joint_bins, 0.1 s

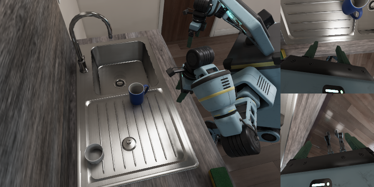R joints 143 1 -68 82 -73 114 -91, 430 47 1072, 0 0 -100, 0 -100 0, 110. L joints 62 106 14 118 -64 112 -121, 327 457 1086, 16 8 -98, 48 -88 1, 59. Torso joints 298. Camera 198 963 1714, 34 -52 -78, -84 -54 0

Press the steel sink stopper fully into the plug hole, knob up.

128 128 128 128 128 128 128 255 140 131 109 127 119 122 132 138 128
